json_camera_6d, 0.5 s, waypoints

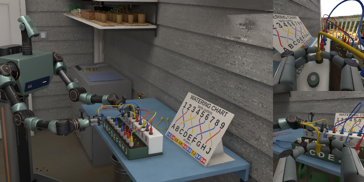R -209 156 1924, 78 -16 61, 63 14 -76, 5, tips 0 -13 129, 12 8 130, -12 11 130. L -9 143 2002, 58 35 -74, -81 24 -53, 5, tips 0 13 129, 12 -9 130, -12 -10 131. Base. Camera 842, 2 -96 -28
{"right": {"position": [-0.209, 0.156, 1.924], "rotation": [-0.036, -0.977, -0.209, 0.630, 0.140, -0.763], "gripper": 0.005, "thumb": [0.000, -0.013, 0.129], "index": [0.012, 0.008, 0.130], "middle": [-0.012, 0.011, 0.130]}, "left": {"position": [-0.009, 0.143, 2.002], "rotation": [0.003, -0.906, -0.424, -0.814, 0.244, -0.527], "gripper": 0.005, "thumb": [0.000, 0.013, 0.129], "index": [0.012, -0.009, 0.130], "middle": [-0.012, -0.010, 0.131]}, "base": [0.000, 0.000, 0.000]}

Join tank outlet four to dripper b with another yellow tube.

{"right": {"position": [-0.208, 0.158, 1.924], "rotation": [-0.034, -0.977, -0.210, 0.631, 0.142, -0.763], "gripper": 0.000, "thumb": [0.000, 0.000, 0.121], "index": [0.012, -0.001, 0.125], "middle": [-0.012, 0.000, 0.124]}, "left": {"position": [-0.010, 0.147, 2.004], "rotation": [0.022, -0.905, -0.425, -0.820, 0.227, -0.525], "gripper": 0.000, "thumb": [0.000, -0.001, 0.120], "index": [0.012, 0.001, 0.123], "middle": [-0.012, 0.001, 0.124]}, "base": [0.000, 0.000, 0.000]}
